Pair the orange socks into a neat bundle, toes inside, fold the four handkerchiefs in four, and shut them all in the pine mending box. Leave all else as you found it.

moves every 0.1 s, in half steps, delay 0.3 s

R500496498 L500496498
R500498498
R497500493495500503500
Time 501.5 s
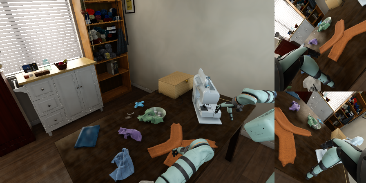C528 R624657441500600500446500584080t513490603i518589604m503590605e709632429 L545674377500600500554500416081t513510603i518411604m503410605e503643308

R492504486489500506500 L502498498
R486506479482502509500e495502503
R479508470475504512500e493498503
R473508460466504516500e493504505
R468506453455506520500e493510507
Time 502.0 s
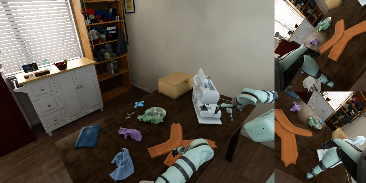C528 R623658439498600496446502584080t513490603i518589604m503590605e709633430 L545674377500600500554500416081t513510603i518411604m503410605e503643308

R464502444447510522500e491510506
R459496437439514523500e488510508
R456486432428520523500e488512508
R454472432416526522500e490510508
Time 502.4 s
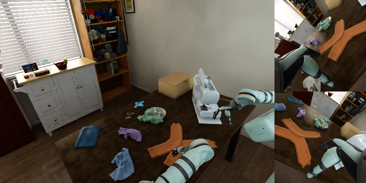C528 R616660430486595471448518584080t513490603i518589604m503590605e708633430 L545674377500600500554500416081t513510603i518411604m503410605e503643308

R451458436406530523500e490512508
R449442445397536519500e490512508
R448430463388542513500e486516509
R448420486378546507500e486518509
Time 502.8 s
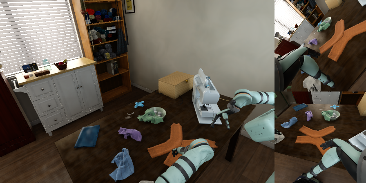C528 R606657415464563431454552572080t513490603i518589604m503590605e705635432 L545674377500600500554500416081t513510603i518411604m503410605e503643307

R447418512369548501500e486518509
R450422539363550494500e484518509
R450434568356552488500e484518509
R452450592354552488500e480520510
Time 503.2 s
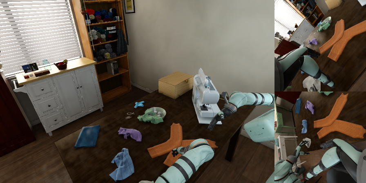C528 R593640407436492424462590523080t513490603i518589604m503590605e703637433 L545675377500600500554500416081t513510603i518411604m503410605e503643308

R454468611354552488500e475520512
R458484622353554490500e467516512
R462496621359556493500e459510512
R469508606373556494500
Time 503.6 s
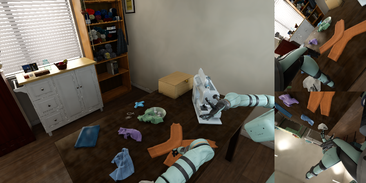C528 R581624423415448493461571442080t513490603i518589604m503590605e700640435 L545674377500600500554500416081t513510603i518411604m503410605e503643308

R477520585387556492500
R486528562398554492500
R494536540406548490500e450498507
R502544523413546487500e452500505
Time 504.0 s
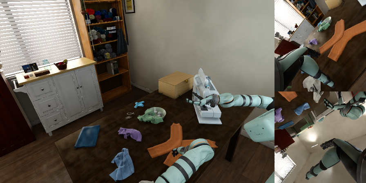C528 R572625452427487567433496426080t513490603i518589604m503590605e693641437 L545674377500600500554500416081t513510603i518411604m503410605e503643308

R509552508415544486500e453500503
R515562495416542484500e459500502
R521566486420540482500e465502501
R525564478426538484500e473504501
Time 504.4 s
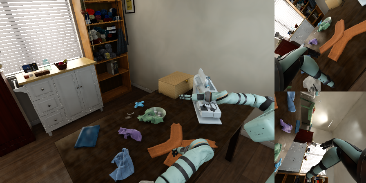C528 R572636463456547577411462473080t513490603i518589604m503590605e683640439 L545674377500600500554500416081t513510603i518411604m503410605e503643308

R527554475434536485500e482508501
R527546475444530485500e479514502
R523538478454526487500e485512501
R518530481463522491500e487512502
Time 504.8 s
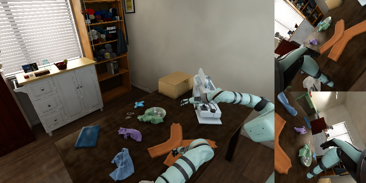C528 R576652460483589542407472524080t513490603i518589604m503590605e676640439 L545674377500600500554500416081t513510603i518411604m503410605e503643308

R515518485473516493500e492508500
R512512488483510495500e494506501
R507502493491504496500
hold
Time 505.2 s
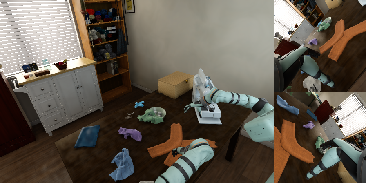C528 R582662454497600509413493549080t513490603i518589604m503590605e674642439 L545674377500600500554500416081t513510603i518411604m503410605e503643308

hold
hold
hold
hold
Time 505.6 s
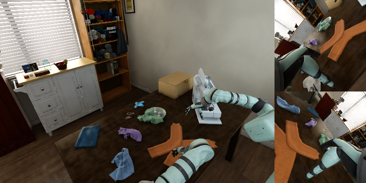C528 R583664452500600499415500553080t513490603i518589604m503590605e674642439 L545674377500600500554500416081t513510603i518411604m503410605e503643308

R503496496
R503494496
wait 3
B502500500
B512500500
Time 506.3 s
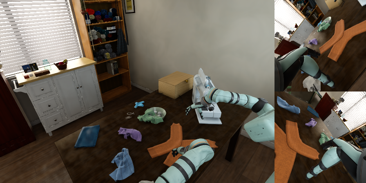C528 R583664452500600500415500553080t513490603i518589604m503590605e674642439 L545674377500600500554500416081t513510603i518411604m503410605e503643308

B524500500
B530500500
B526500500
B515500500
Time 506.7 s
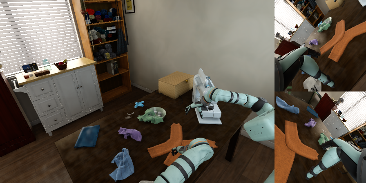C528 R582662454500600500415500553080t513490603i518589604m503590605e673642441 L544674379500600501554501416081t513510603i518411604m503410605e502643309

hold
hold
hold
hold
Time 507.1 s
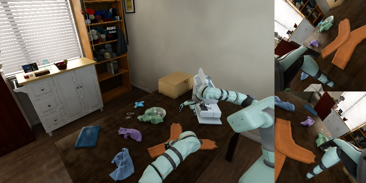C528 R576665464501600499415501553080t513490603i518589604m503590605e667642450 L537675389500600499554499416081t513510603i518411604m503410605e496643318

hold
hold
hold
hold
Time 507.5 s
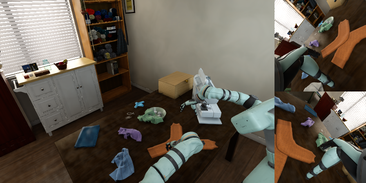C528 R576664462500600500415500553080t513490603i518589604m503590605e667642450 L538675388500600500554500416081t513510603i518411604m503410605e496643318

hold
R485506513500496500500t500501500i500499500m500499500 L480500529500502500500t500499500i500501500m500501500
R470514529500490500500t500506501i500494501m500493500 L460502557500506500500t500494501i500506501m500507500
R461524535500488500500t500511501i500489501m500488500 L450510570500508500500t500489501i500511501m500512500
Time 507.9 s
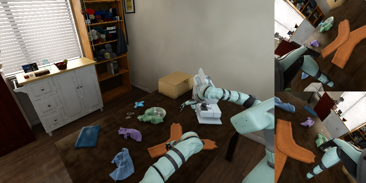C528 R577663462500600500415500553080t513490603i518589604m503590605e667642450 L538674387500600500554500416081t513510603i518411604m503410605e496643318

R459530535502488500500t500515501i500486501m500488500 L447516575502508500500t500485501i500514501m500512500
R461538533502486500500t500513500i500488500m500488500 L449524576502510500500t500487500i500512500m500512500
R463546532502486502500t500512500i500489500m500488500 L449530574502510502500t500488500i500511500m500512500
R463554532502486502500t500512500i500489500m500488500 L452538570502510502500t500488500i500511500m500512500e512564541
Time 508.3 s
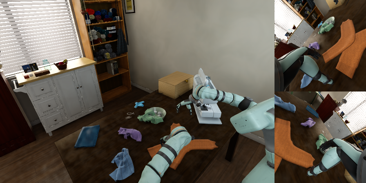C528 R570668469501600499412501547070t513498604i518580605m503581605e661645450 L529676400501600499550499413070t513502605i518420605m503419605e496649322

R466560528502484502500t500503500i500493500 L454544567502512502500t500497500i500507500
R471564523502484502500t500510499i500495499m500498499 L460548559504510501500t500490499i500505499m500502499
R478566520502486500500t500501500i500498500m500498500 L468550551504508501500t500499500i500502500m500502500
R483568515502490500500t500503500i500497500m500496500 L474556542502506502500t500497500i500503500m500504500
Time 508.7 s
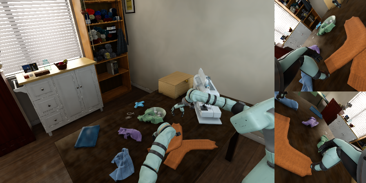C528 R561680477501600499407501537041t513513605i518566606m503567605e652653449 L518684417501600499543498410041t513487605i518434606m504434605e497660330

R486572509t500507499i500494499m500497500 L479562535502504502500t500493499i500506499m500503500
R491572506502496502500t502522494i500485496m500492498 L483564525t502478494i500515496m500508498
R493564505t500503500i500498500m500499500 L488558518t500497500i500502500m500501500
R498538502t500494501i500505501 L496532509t500506501i500495501
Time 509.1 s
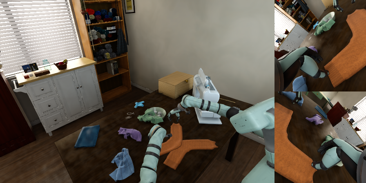C528 R556695481501600500404501528033t513516604i518562605m504563605e645661446 L511697428501600499538499407033t513484604i518438605m504438605e501670336

R502508498500500500500i500508502m500502501 L502508502502502500500i500492502
R503496496
hold
hold
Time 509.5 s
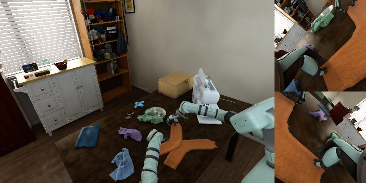C528 R554707483500600500404500527025t513522604i518558605m504560605e642668444 L508707432500600499537499407025t513478604i518442605m504440605e503676338

hold
L502494498
L502492498
hold
hold
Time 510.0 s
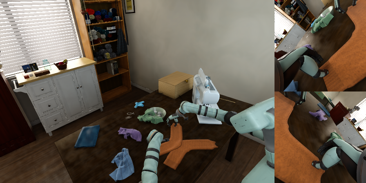C528 R554707482500600500404500527030t513518604i518561605m504561605e642668444 L509707432500600500537500407030t513482604i518440605m504439605e503677338

hold
L502498498
R502500498 L502500498
R505502497 L502502498
R505502497 L500502498
R502500498 L500500498
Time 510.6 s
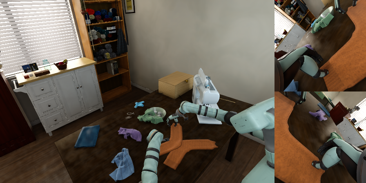C528 R554707482500600500404500527030t513518604i518561605m504561605e642668444 L509707432500600500537500407030t513482604i518440605m504439605e503676338

R502500498 L502500498
R503502496 L502500498
R503502496
R502502498 L502498498
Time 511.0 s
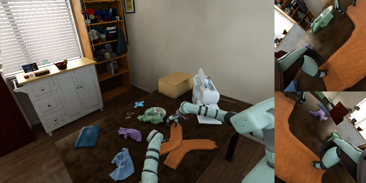C528 R554708482500600500404500527030t513518604i518561605m504561605e642668444 L509708432500600500537500407030t513482604i518440605m504439605e503677338

R502502498 L502500498
R503502496
R503502496
R502502498 L500498498
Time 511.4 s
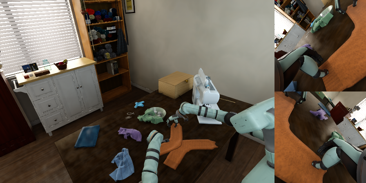C528 R554710482500600500404500527030t513518604i518561605m504561605e642669444 L509708432500600500537500407030t513482604i518440605m504439605e503677337

R502502498
R503502496 L502498498
Rt499500500 L502500498
R502502498
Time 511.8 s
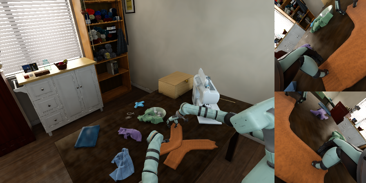C528 R554711482500600500404500527030t513518604i518561605m504561605e642670444 L509709432500600500537500407030t513482604i518440605m504439605e503678337

Rt500500501
hold
hold
hold
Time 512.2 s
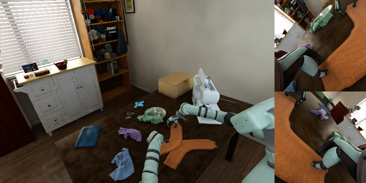C528 R554711482500600500404500527030t513518604i518561605m504561605e642670444 L509709432500600500537500407030t513482604i518440605m504439605e504678337

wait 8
L502500500
Rt500499499 L502502500
L502502498
L500500498
L500498500
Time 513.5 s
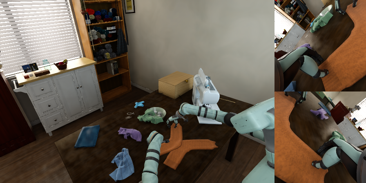C528 R554711482500600500404500527030t513518605i518561605m504561605e642670444 L509710432500600500537500407030t513482604i518440605m504439605e504678337

L502498500
Rt500500501 L502500498
hold
R502504498
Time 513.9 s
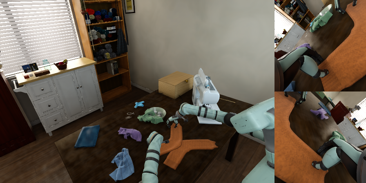C528 R554711482500600500404500527030t513518604i518561605m504561605e642670444 L509710432500600500537500407030t513482604i518440605m504439605e504678337

R502504498 L502500500
Lt499500500
hold
Lt500500501
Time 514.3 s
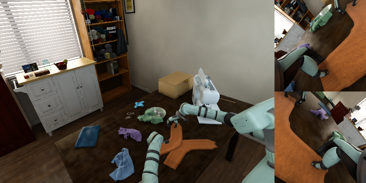C528 R554711482500600500404500527030t513518604i518561605m504561605e642670444 L509711432500600500537500407030t513482604i518440605m504439605e504679337

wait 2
Rt500501500i500499500m500499500 Lt500498500i500501500m500501500
Rt500505500i500495500m500495500 Lt500494500i500505500m500505500
hold
R502502498i500495500m500495500 Lt500494499i500505500m500505500
Rt500505500i500495500m500495500 Lt500494499i500505500m500505500
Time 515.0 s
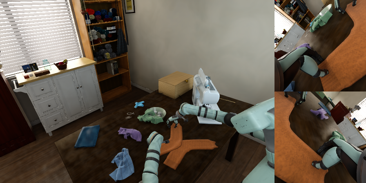C528 R554711482500600500404500527029t513518604i518560605m504560605e641670443 L509711432500600500537500407029t513481605i518440605m504440605e504679337

Rt500505500i500495500m500495500 L500502500i500505500m500505500
R502504498t500505500i500495500m500495500 Li500505500m500505500
Rt500506500i500495500m500495500 Lt500497500i500505500m500505500
Rt500506500i500495500m500495500 Lt500497500i500505500m500505500
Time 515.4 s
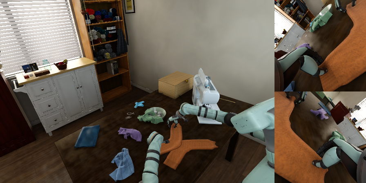C528 R554711482500600500404500527019t512521605i518554605m504554605e642670444 L509711432500600500537500407016t513475604i518446605m504446605e504679338

Rt500507500i500495500m500495500 Lt500496500i500505500m500505500
Rt500507500i500494500m500495500 Lt500496500i500506500m500505500
R500504498t501507500i500494500m500495500 Lt500495500i500506500m500505500
Rt501508499i500494499m500495500 Lt500495500i500507499m500505500
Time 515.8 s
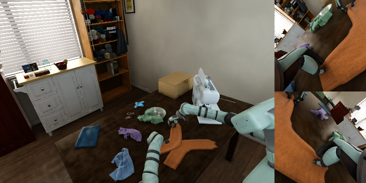C528 R554711482500600500404500527009t512526605i518548606m504548605e642670444 L509711432500600500537500407008t513473604i518452606m504452605e504679337

Rt501509499i500494498m500495500 Lt500494500i500506498m500506500
Rt501508498m500498499 Lt500495499m500502499
R502504500t503523491i498487494m501493496 Lt502480492i498513494m500507496
Rt505535483i497479489m501488493 Lt504468484i496521489m501511493
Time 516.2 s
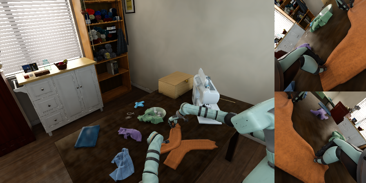C528 R554711482500600500404500527000t512530606i518542606m503543606e642670444 L509711432500600500537500407001t513471605i518458606m503457606e504679337

R500502498t506539477i496475485m501486491 Lt505463479i496525485m501513492
R500502498 Lm502512493
Rm501487492 L500500498
R502504498m501488493
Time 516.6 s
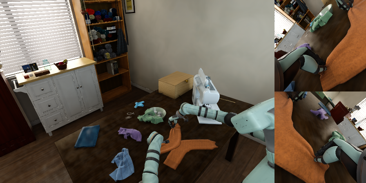C528 R554711482500600500404500527000t512532605i518541605m504542606e642670444 L509711432500600500537500407000t513470605i518459605m503460605e504679338

L502502498
R502502498
hold
hold
R502504498
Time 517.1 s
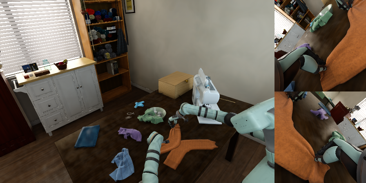C528 R554711482500600500404500527000t512533605i518540605m504541605e642670444 L509711432500600500537500407000t512470605i518459605m503460605e504679337

hold
hold
hold
L500504498
hold
hold
L500502500
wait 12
R502490498500502500500 L502496498500498502500
R504476499500506500500 L502488498
R507462495500508500500 L502480498500498500500
R507454493500508500500 L503474496500496500500
R510452492500508500500 L505470495i496524485
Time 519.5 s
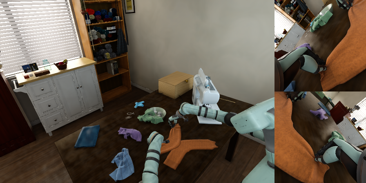C528 R554710482500600500404500528000t511534605i518539605m504541605e642669444 L509710432500600500537500407000t512470605i518459605m503460605e504678338

R512452492500508500500 L507470495502496500500
R512452490500508500500 L507472497500496500500
R514452491500510500500 L505472497500496500500
R516452489500512500500 L507470495500496500500
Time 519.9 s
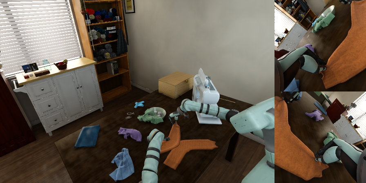C528 R556700481500600500406500534000t511534605i518539605m504541605e645665446 L509705431500600500540500408000t512469605i518460605m503460605e503676338

R519452487500514500500 L509470494500494500500
R520454483500514500500 L510470492500494502500
R522456482500514500500 L512470492500494502500
R524458482500514500500 L514472491500494500500
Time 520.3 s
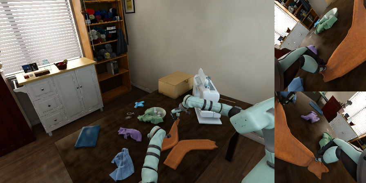C528 R558690480500600500409500542000t511534605i518539605m504542605e648661447 L510699431500600500543500410000t512469605i518460605m503461605e502673339

R524460480498514500500 L514474489500494500500
R525464478498514500500t507536479 L514474489500494500500
R526468481500512500500 L514476491498494500500
R524470480500510500500 L514478491498496500500
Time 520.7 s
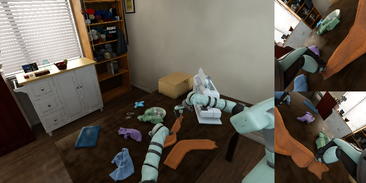C528 R563681476500600501414499552000t511534605i518539604m504542605e653655449 L513693429499600500547501412000t512469605i518460605m503461605e502670339

R520476481498508500500t507535479 L512480490500496500500
R512484490498506498500
hold
R500498498500500500500
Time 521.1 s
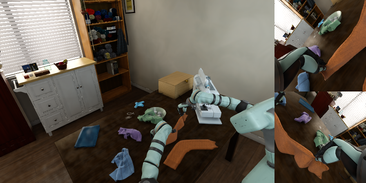C528 R568674472499600501419499559000t511535604i518539604m504542606e658651450 L515689427499600500551500414000t512469605i518460605m503461605e501666340

L502496498
hold
hold
R502496498
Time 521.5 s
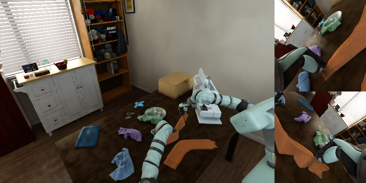C528 R569674471500600500420500560000t511535604i518539604m504542606e659650450 L516688427499600500551500414000t512469605i518460605m503461605e501666340

hold
hold
hold
hold
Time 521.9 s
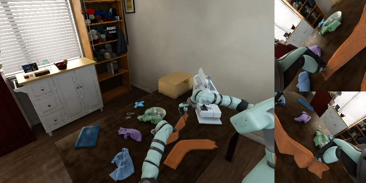C528 R569673471500600500420500560000t511535604i518539604m504542606e659650450 L516688426499600500551500414000t512469605i518460605m503461605e501666340

hold
hold
hold
hold
hold
